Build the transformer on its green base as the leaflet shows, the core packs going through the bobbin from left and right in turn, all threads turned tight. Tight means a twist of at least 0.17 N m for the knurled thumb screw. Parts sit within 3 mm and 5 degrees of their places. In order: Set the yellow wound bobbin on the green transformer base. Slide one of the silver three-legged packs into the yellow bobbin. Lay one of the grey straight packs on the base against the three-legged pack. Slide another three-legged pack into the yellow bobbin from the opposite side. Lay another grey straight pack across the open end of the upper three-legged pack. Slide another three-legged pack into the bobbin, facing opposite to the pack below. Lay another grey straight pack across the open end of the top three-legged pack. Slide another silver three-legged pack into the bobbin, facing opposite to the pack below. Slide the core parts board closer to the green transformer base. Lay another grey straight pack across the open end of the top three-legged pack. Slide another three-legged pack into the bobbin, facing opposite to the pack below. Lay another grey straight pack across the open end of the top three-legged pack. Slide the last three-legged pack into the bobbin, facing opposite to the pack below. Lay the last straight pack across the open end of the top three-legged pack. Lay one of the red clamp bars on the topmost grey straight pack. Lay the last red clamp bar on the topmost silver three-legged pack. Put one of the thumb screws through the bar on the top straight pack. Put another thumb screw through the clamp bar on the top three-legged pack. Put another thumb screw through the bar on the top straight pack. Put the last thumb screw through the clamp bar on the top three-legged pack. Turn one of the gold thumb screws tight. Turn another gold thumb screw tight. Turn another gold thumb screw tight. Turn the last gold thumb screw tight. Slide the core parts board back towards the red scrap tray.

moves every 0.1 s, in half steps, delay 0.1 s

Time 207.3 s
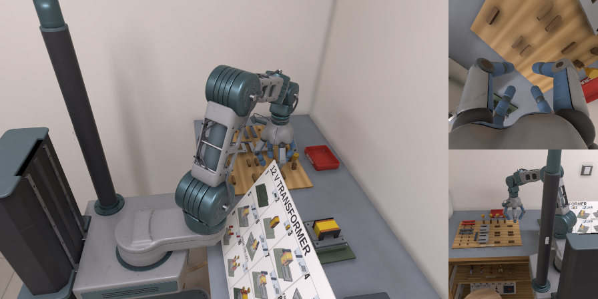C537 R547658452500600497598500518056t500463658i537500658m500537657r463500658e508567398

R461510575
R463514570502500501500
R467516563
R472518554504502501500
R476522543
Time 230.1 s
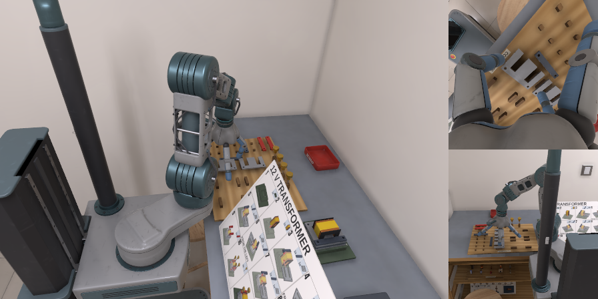C537 R504669468498599510599500516101t500440658i624500638m500560657r376500639e486562406

hold
hold
hold
R499516497
R499532497
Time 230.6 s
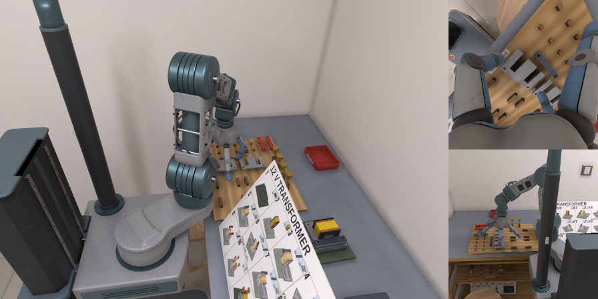C537 R504669469498599511599500516101t500440658i624500638m500560657r376500639e486562406

R501540498498498499500
R501538498
R501528498
R500516500
R500506500
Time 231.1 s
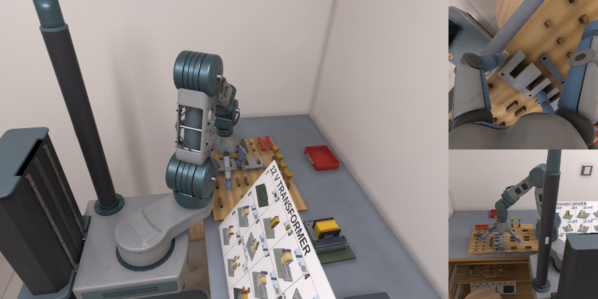C537 R504678468499600510599500517101t500440658i624500638m500560657r376500639e488563412

hold
hold
Rt500505500m500495500
hold
Rt500505500m500495500
Rt500505500m500501500
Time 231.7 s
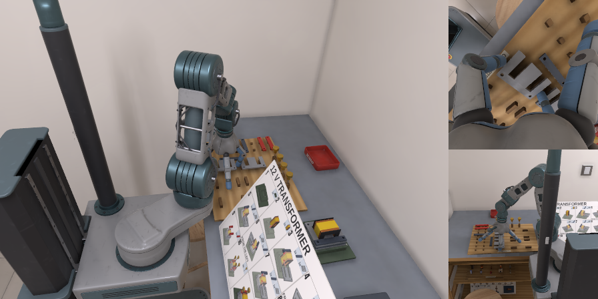C537 R504679468499600510599500517095t500444658i624500638m500557657r376500639e488564413

Rt500502500m500496500
Rt500505499i497500502m500491499r502500502
R500500500i493500506m500488499r506500506
Rt500506499r507500506
Ri493500505r508500506
Ri493500505r507500506
Ri493500505r507500505
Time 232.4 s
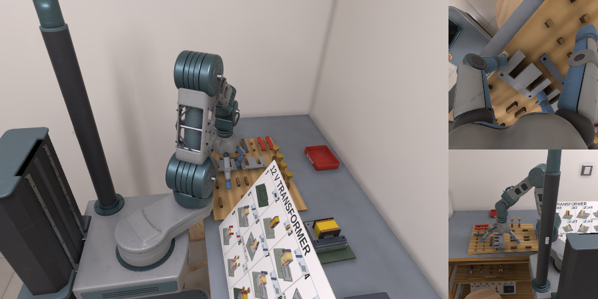C537 R504679468499600510599500517092t500446657i616500645m500556657r384500645e488564413

R500494500i493500505r507500505
R500486500i493500505r505500503
R501468498i493500504r504500503
R503452497i493500504r504500502
R520442486
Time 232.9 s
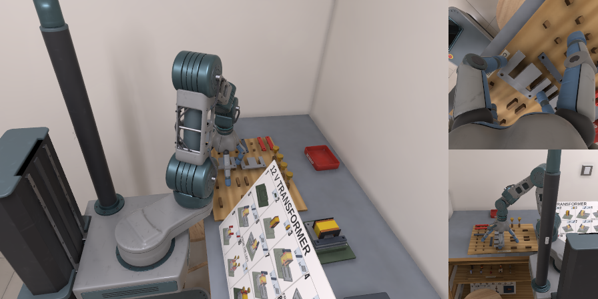C537 R504674468499600510599500517092t500446657i606500652m500556657r392500651e488563410

R542444470i495500503r501500500
R571450449r503500501
R590456432r505500502
R596464420
R598472414500500500500
